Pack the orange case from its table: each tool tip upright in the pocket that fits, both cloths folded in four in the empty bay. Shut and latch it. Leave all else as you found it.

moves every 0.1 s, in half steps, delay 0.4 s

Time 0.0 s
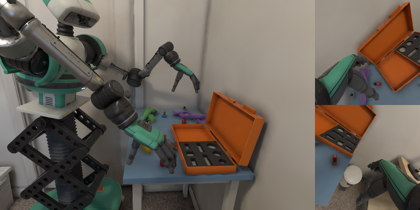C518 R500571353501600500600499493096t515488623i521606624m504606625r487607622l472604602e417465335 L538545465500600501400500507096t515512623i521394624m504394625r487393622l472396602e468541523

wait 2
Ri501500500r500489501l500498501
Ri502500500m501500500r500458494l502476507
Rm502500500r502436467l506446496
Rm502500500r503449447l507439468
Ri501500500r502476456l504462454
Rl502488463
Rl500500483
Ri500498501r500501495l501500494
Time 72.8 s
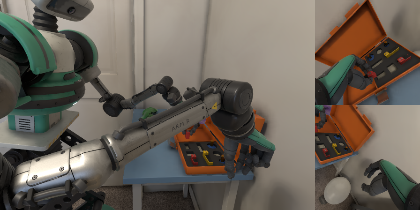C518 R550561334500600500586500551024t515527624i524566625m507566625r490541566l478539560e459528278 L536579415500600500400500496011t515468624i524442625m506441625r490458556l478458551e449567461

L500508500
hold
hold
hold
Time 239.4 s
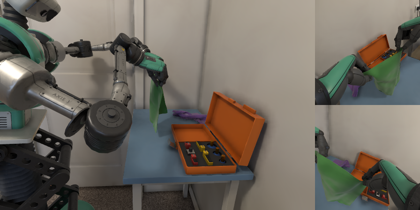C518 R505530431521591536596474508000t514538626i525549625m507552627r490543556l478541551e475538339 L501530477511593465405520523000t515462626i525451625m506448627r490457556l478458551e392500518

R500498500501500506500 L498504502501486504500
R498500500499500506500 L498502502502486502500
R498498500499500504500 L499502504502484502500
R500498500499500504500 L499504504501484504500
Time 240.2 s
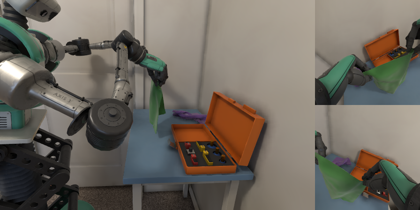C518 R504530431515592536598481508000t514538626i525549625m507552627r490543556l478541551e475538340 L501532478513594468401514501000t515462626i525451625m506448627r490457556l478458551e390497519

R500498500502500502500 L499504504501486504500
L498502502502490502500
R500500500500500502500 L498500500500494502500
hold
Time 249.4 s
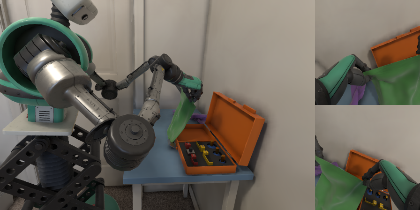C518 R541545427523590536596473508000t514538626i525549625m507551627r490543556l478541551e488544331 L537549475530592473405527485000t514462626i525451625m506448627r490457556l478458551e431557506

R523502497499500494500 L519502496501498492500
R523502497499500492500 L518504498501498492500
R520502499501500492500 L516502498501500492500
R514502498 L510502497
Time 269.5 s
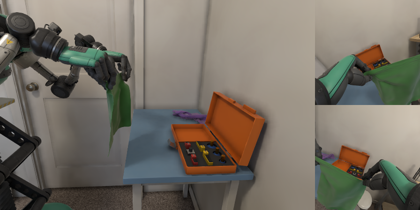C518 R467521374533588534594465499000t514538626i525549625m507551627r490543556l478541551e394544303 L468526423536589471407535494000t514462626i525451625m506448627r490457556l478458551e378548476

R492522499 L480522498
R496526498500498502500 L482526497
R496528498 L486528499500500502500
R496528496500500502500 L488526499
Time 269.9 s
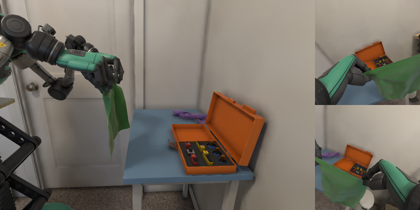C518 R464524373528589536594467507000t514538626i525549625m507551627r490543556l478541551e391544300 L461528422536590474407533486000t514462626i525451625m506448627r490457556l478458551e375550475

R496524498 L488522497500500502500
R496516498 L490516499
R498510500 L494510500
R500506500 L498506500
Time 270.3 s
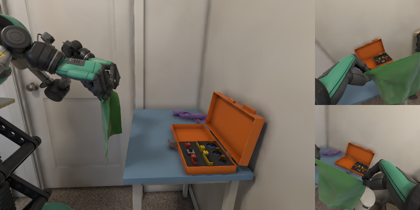C518 R463530373527589537594468508000t514538626i525549625m507551627r490543556l478541551e386546298 L457534421535590474406532486000t514462626i525451625m506448627r490457556l478458551e370553475

hold
hold
hold
hold
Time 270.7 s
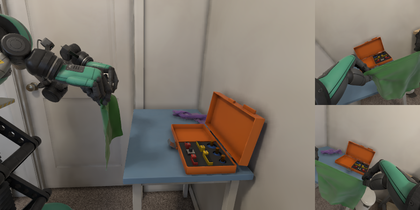C518 R463533372526589537595469508000t514538626i525549625m507551627r490543556l478541551e383547297 L455537421534590474406531486000t514462626i525451625m506448627r490457556l478458551e366554476

hold
hold
hold
hold
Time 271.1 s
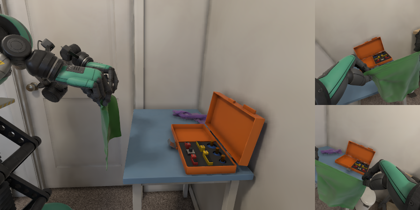C518 R463533372526589537595469508000t514538626i525549625m507551627r490543556l478541551e383547297 L455537421534591474406531486000t514462626i525451625m506448627r490457556l478458551e366554476

hold
hold
hold
hold
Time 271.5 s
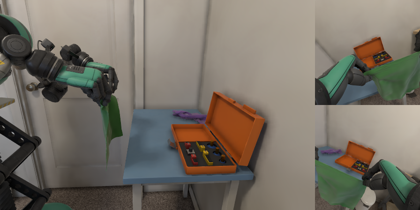C518 R463533372526589537595469508000t514538626i525549625m507551627r490543556l478541551e383547297 L455537421534591474406531486000t514462626i525451625m506448627r490457556l478458551e366554476

hold
hold
hold
hold
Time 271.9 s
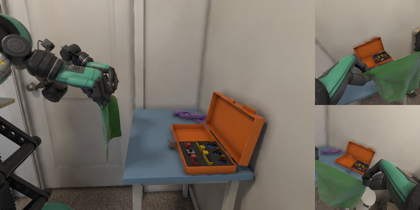C518 R463533372526589537595469508000t514538626i525549625m507551627r490543556l478541551e383547297 L455537421534591474406531486000t514462626i525451625m506448627r490457556l478458551e366554476

hold
hold
R500506500 L500506500
R500514500 L502514502
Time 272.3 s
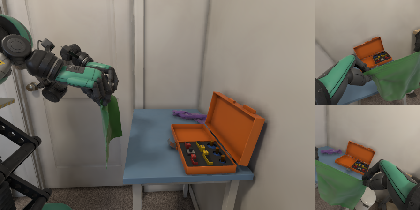C518 R463533372526589537595469508000t514538626i525549625m507551627r490543556l478541551e383547297 L455537421534591474406531486000t514462626i525451625m506448627r490457556l478458551e366554476

R502524502 L506526502
R504534502 L510534503
R506540502 L510542503
R506542502 L510542501
R506542502 L512540501
R508538501 L514538501
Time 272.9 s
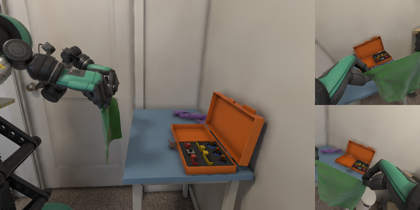C518 R463536372526589537595469508000t514538626i525549625m507551627r490543556l478541551e381548297 L456540421534591474406531486000t514462626i525451625m506448627r490457556l478458551e364554476

R510534499 L516536499
R512530497 L516530499
R512526495 L518522495
R514518493 L517518491
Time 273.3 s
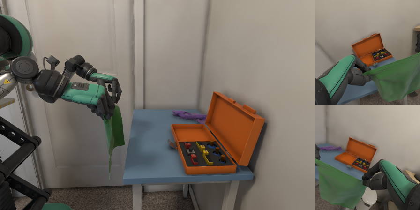C518 R464545373526589537595469508000t514538626i525549625m507551627r490543556l478541551e377549297 L459549422534591474406531486000t514462626i525451625m506448627r490457556l478458551e360556477

R517510487500500498500 L519510487500500498500
R521504484 L521504484500500496500
R521500482500500498500 L523500484
R521500482500500496500 L521502484500498498500
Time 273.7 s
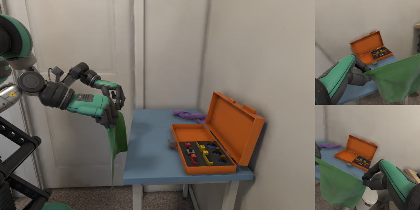C518 R467552372526589537595469508000t514538626i525549625m507551627r490543556l478541551e375550297 L462556421534591474406531486000t514462626i525451625m506448627r490457556l478458551e359556475

R521500482 L521500482500500498500
R521502484 L521502482500500498500
R521500486502500498500 L523500486
R523502488 L523500488500500498500e519496493
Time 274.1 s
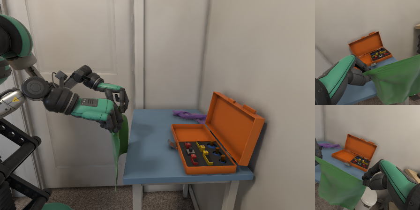C518 R471554369527589536594468508000t514538626i525549625m507551627r490543556l478541551e375549296 L467558418535590474407533486000t514462626i525451625m506448627r490457556l478458551e362557472

R525500488 L525500490
R525500490 L525500490
R525500490 L525500490
R525500490 L525500490
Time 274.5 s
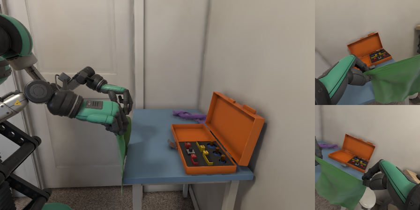C518 R476554366529588537594466508000t514538626i525549625m507551627r490543556l478541551e376548295 L472558415536590474407534486000t514462626i525451625m506448627r490457556l478458551e366557468

R523500490 L523500490
R521500492 L521500490
R516500495 L516500493
R510502495 L510500495
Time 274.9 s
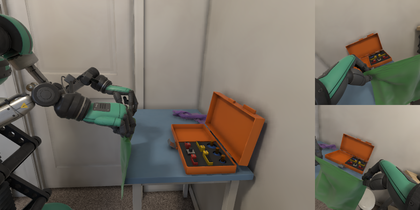C518 R481554364529588537594466508000t514538626i525549625m507551627r490543556l478541551e379547295 L477558413537589474407534486000t514462626i525451625m506448627r490457556l478458551e371556466

R506500498 L504498498
hold
hold
hold
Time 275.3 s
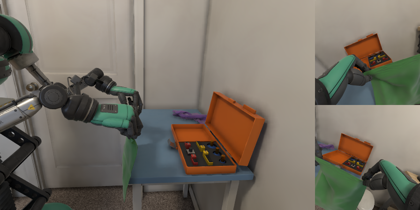C518 R486554362529588537594466508000t514538626i525549625m507551627r490543556l478541551e382546296 L482559411537589474407534486000t514462626i525451625m506448627r490457556l478458551e375555464

hold
hold
hold
R504500500 L504500502
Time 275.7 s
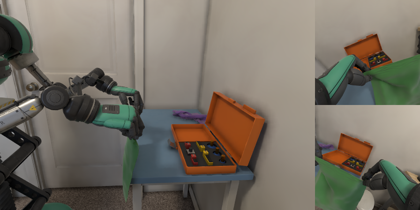C518 R487554361529588537594466508000t514538626i525549625m507551627r490543556l478541551e382546296 L482558410537589474407534486000t514462626i525451625m506448627r490457556l478458551e375555463

R510500501 L510502501
R518500503500500498500 L516502501500500498500
R526502502 L522502502
R530502502500500498500 L526502502500500496500
R532502502500500496500 L528502502
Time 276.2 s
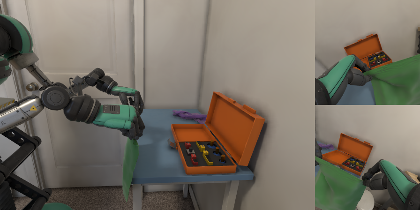C518 R487555361529588537594466508000t514538626i525549625m507551627r490543556l478541551e382546296 L483559411537589475407534486000t514462626i525451625m506448627r490457556l478458551e375555463

R534502503 L528502502502500498500
R532504504 L528502502502500498500
R530506502500502498500 L526506502500500498500e518488503
R530508502 L526508502e519486509
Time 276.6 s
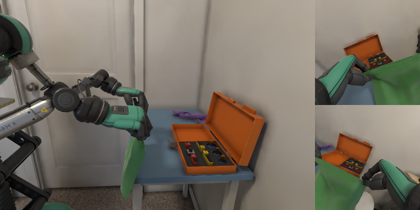C518 R493555362530588537593465508000t514538626i525549625m507551627r490543556l478541551e386546298 L488559411539589474408536486000t514462626i525451625m506448627r490457556l478458551e378554462

R528510504500500498500 L524508502500500498500e519484509
R528510502 L522508502e517486507
R526512502 L522510502e514488501
R526512502 L522510502e514492495
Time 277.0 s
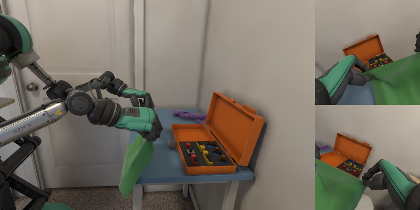C518 R500556363532587537593463508000t514538626i525549625m507551627r490543556l478541551e390546301 L494561412539588475408537486000t514462626i525451625m506448627r490457556l478458551e381552462

R526512502 L522510500e516490497
R526512502 L522510500e516486501
R522514502 L520512501e514486503
R518514501 L516514501e512488503
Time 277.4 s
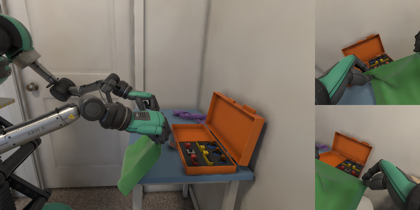C518 R506559363532587537592463508000t514538626i525549625m507551627r490543556l478541551e394545305 L499563412540588475408538486000t514462626i525451625m506448627r490457556l478458551e385548463

R510520501 L508520501
R506520500 L504518502
R502524500 L502522500
R500524500 L502522500
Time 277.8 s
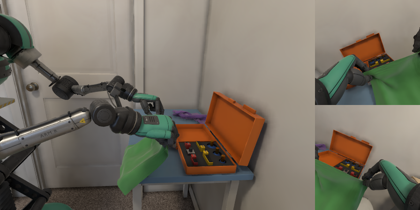C518 R512562364532587537592463508000t514538626i525549625m507551627r490543556l478541551e398544308 L504566412540588475408538486000t514462626i525451625m506448627r490457556l478458551e389546462

R500524500 L500522500
R500522500 L500518500
R500516500 L500514500
R500512498 L500510500
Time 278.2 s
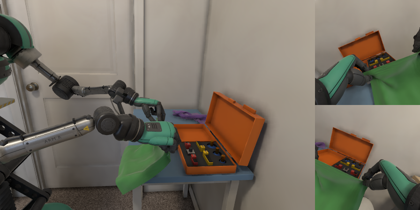C518 R513567364532587537592463508000t514538626i525549625m507551627r490543556l478541551e398544309 L505570413540588475408538486000t514462626i525451625m506448627r490457556l478458551e389545462

hold
R498500500
hold
hold
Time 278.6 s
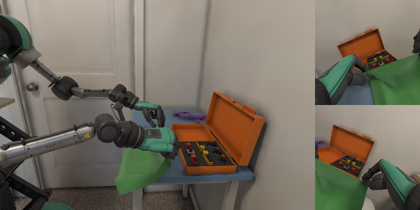C518 R513571364532587537592463508000t514538626i525549625m507551627r490543556l478541551e397545310 L505574413540588475408538486000t514462626i525451625m506448627r490457556l478458551e388546461

hold
hold
hold
R496500500 L496500500
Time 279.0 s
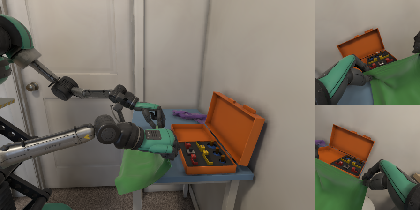C518 R513572364532587537592463508000t514538626i525549625m507551627r490543556l478541551e397545310 L505574413540588475408538486000t514462626i525451625m506448627r490457556l478458551e388546461

R490502499500500498500 L490502501500500498500
R480504497502500496500 L484504499500500496500
R472506498502500494500 L478506500502500494500
R468508498500500494500 L474506498501500492500
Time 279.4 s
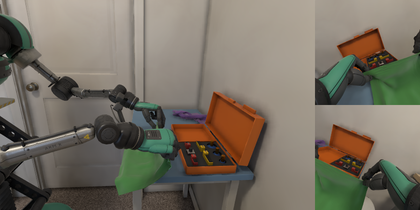C518 R513572364532587537592463508000t514538626i525549625m507551627r490543556l478541551e397545310 L505574412540588475408538486000t514462626i525451625m506448627r490457556l478458551e388546461

R466508499499500492500 L474506498501500492500
R466510497501500492500 L474508498501500492500
R466512497501500492500 L472510500501500492500
R466512499501500492500 L472510500501500492500e471516508
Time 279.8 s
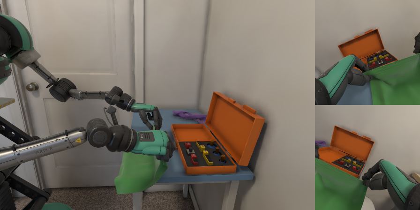C518 R508573363535586537591459508000t514538626i525549625m507551627r490543556l478541551e393548308 L502575412543587476410541486000t514462626i525451625m506448627r490457556l478458551e385549462

R466514499501500492500 L474510498501500492500e470514506
R468516498501498490500 L474514498501500490500e468516502
R470516498501498490500 L474514498501500490500e464518499
R468518498501500490500 L472514500501500490500
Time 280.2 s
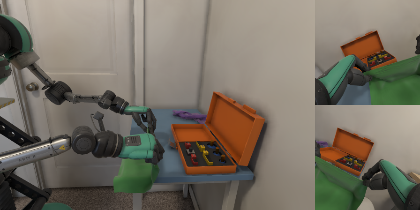C518 R501575362540583537588454507000t514538626i525549625m507551627r490543556l478541551e385551306 L496577412548584476412546487000t514462626i525451625m506448627r490457556l478458551e378553463

R468516498501500490500 L474514498501502490500
R470516498501500490500 L474516498501502490500
R470516498501500490500 L476514500501500490500
R472518498499502490500 L476514500501500490500
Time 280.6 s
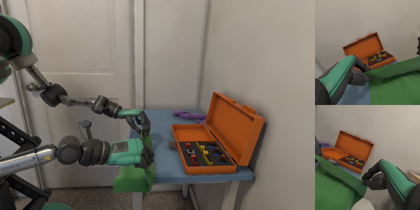C518 R495578362546580538585448507000t514538626i525549625m507551627r490543556l478541551e376554305 L490580411554581477416553488000t514462626i525451625m506448627r490457556l478458551e372556463

R472518498499502488500 L478514498501500490500
R474516498501500488500 L478514500503500490500e467510484
R474516498501500490500 L478514498503500490500e469508488
R476518498499500490500 L478514498501500490500e469508486
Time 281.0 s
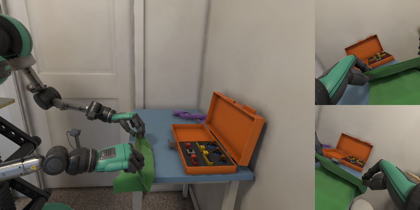C518 R488582361552576538581441507000t514538626i525549625m507551627r490543556l478541551e368557306 L485583411560577477420559489000t514462626i525451625m506448627r490457556l478458551e364560462

R476518498499500490500 L478516500501500490500e469510484
R476516500499502492500 L480514499503500490500e471508484
R478514500499502492500 L482512499501500492500e475506484
R480512499499502492500 L484510499502498494500e479504486
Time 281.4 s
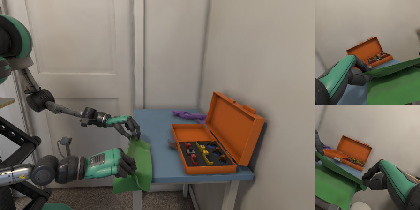C518 R483585361558572538576435506000t514538626i525549626m507551627r490543556l478541551e359559308 L480585411565573478425565491000t514462626i525451625m506448627r490457556l478458551e357562459

R482514497500500494500 L486512499502498494500e483502489
R484514499502500494500 L486512499502498494500e486502495
R486510499 L488510499502500496500e490500501
R488508499500500496500 L490508499502500496500e496500506
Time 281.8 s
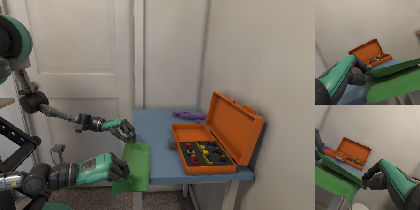C518 R478589361563568537571430506000t514538626i525549626m507551627r490543556l478541551e353561311 L476588410570568479429570491000t514462626i525451625m506448627r490457556l478458551e350564456

R492506501 L494502498e501498512
R496504500 Le503498510
hold
L500500500
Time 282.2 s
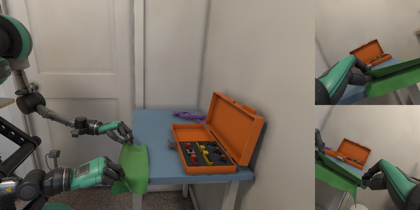C518 R474591360566565537569428506000t514538626i525549626m507551627r490543556l478541551e349561313 L474590410572566481432573492000t514462626i525451625m506449627r490457556l478458551e347564455

hold
hold
R500500500500502500500t501508496i499499499m499499497r500499502l500500501
Rt501496498i501511501m499510498r500499503l501498505 L498500504e505498512
R498502500498500498500t501487499i500515500m499517499r500498508 L498502506502498498500e505498514
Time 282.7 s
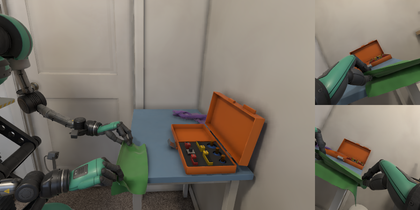C518 R474592360566565537568427506000t514538626i525549625m507551627r490543556l478541551e348561314 L473591410573565481432573492000t514462626i525451625m506449627r490457556l478458551e348564456

R498504498498500498500t501484500i500518500m499517500r500499505l501498506 L499502508
R498504498500502498500t500488500i499512499l500499504 L499502508504496500500
R498502498500502498500t500495500i499506500m500503500r500500502l500500503 L499502508
R498502498r500500502 L500502506502498498500
R500502500r500500502
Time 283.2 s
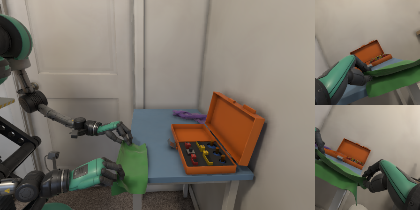C518 R474592360567565536568427506008t515535624i525558626m507560625r490541560l479540555e348561314 L473591411574565481433574492000t514462626i525451625m506449627r490457556l478458551e348563458

Rr500500502 L500500502
hold
Rr500499501
hold
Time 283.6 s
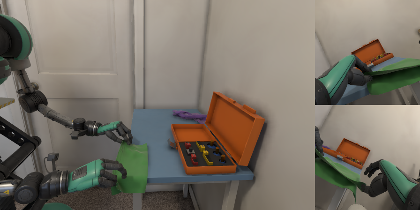C518 R473593360568564535567426506031t515524624i524569626m506570625r490541564l479539559e347561315 L473592413574565484434574492000t514462626i525451625m506449627r490457556l478458551e348563458

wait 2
R498500498t500498500i500503500m500503500 L500498500t502486495
R496500496500500498500t500492500i500508500m500508500 Lt501493497i498500500m500501498r500501502l500501501
R491502493498498498500t500491500i500509500m500510500 Lt501506499i499488501m501489499r500501503l500501503
R489504491 L498498500t501515499i499479500m500481499r500502508l501502507
R487502489498498498500 L498498502t500517500i500479501m500481500r500501505l501501505
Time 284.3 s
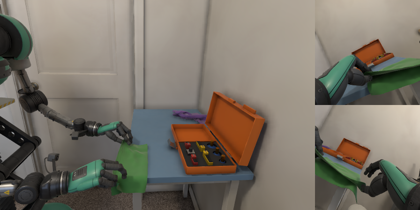C518 R473593360568564535567426506031t515524624i524569626m506569625r490540566l479539559e347561315 L473592413575565484434575492000t514462626i525451625m506449627r490457556l478458551e348563458

R487502489 Lt500512500i500486499
R487504487498498498500 L496500502m500496500r500500502l500500502
R487504485498496498500 L490502503
R487502483498494496500 L482504503502498498500r500500502
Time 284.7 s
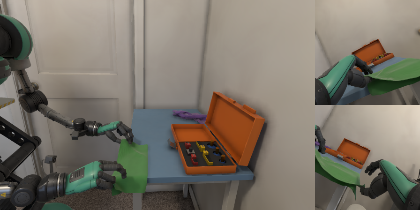C518 R472594359568564535566426507048t515516625i524578626m506579625r490540566l479539559e346561314 L473591413575565484434575492011t515467624i524442626m507439625r490458560l478460554e348563458

R485502481498492494500 L476504504l501500501
R484504477496492494500 L472504506502498498500r500501501
R484504477496492494500 L470506506504498498500
R486504477498490494500 L467504509504496496500r500501501
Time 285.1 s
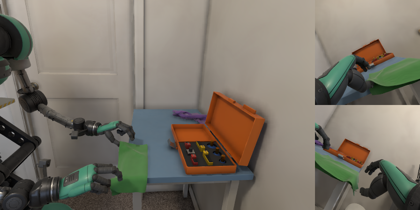C518 R469594356569563535565425509050t515515624i524579626m506580625r490540566l479539559e344559310 L472591413575565484434575492035t515478624i524428625m506428625r490459564l478460558e347563459

R488504477498488494500 L463502513
R492504475496486494500 L459498519504498498500
R494506474495486492500 L456496523506498498500
R496504474497486492500 L454496526506498496500
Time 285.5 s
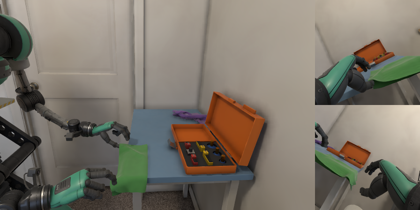C518 R466595351569562538561422515050t515515624i524579626m506580625r490540566l479539559e344556304 L466593415576564487435576493035t515479624i524428625m506428625r490460565l479461559e342563461

R498504476498486494500 L458494525504498496500
R499504482498488496500 L469496518502498498500
R499502488500492498500 L481498511
R500500494 L490498507502500500500
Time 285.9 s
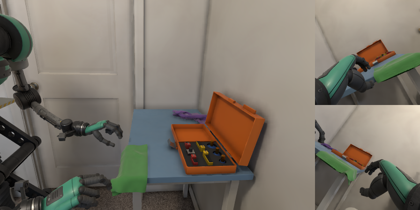C518 R464596346568559543555420523050t515515624i524579626m506580625r490540566l479539559e347552296 L457592418578562490437577494035t515479624i524428625m506428625r490460566l479460559e335562465

R500500498500498500500
hold
hold
hold
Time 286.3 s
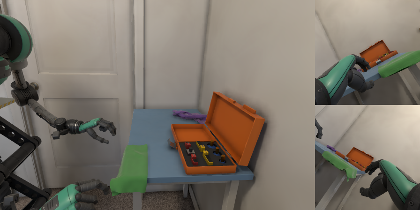C518 R463596342567557548550418528050t515515624i524579626m506580625r490540566l479539559e350549291 L450591422579561492438579494035t515479624i524428625m506428625r490460566l479460559e329559470

R500502500 L500502500
R498512500e498512504 L498512500e506508506
R498528500e498528500 L498528500e509524513
R498546500e502540498 L500546500e511540513
R502554500e506544498 L502554500e513544511
